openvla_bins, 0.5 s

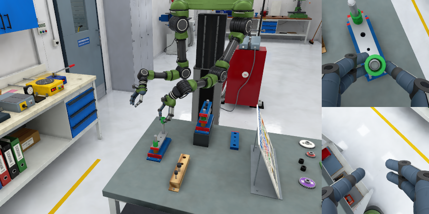R -197 -22 1830, -46 89 5, -60 -35 72, 33, tips 0 -25 145, 12 24 147, -12 25 147. L 15 73 1518, -32 95 5, -72 -28 63, 21, tips 0 20 145, 12 -18 147, -12 -18 146. Base. Camera 1760, -1 -90 -43

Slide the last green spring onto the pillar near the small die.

128 128 128 128 128 128 66 128 128 128 128 128 128 128 128 128 128 138 133 126 128 128 12 128 128 128 128 128 128 128 128 128 128 128 128
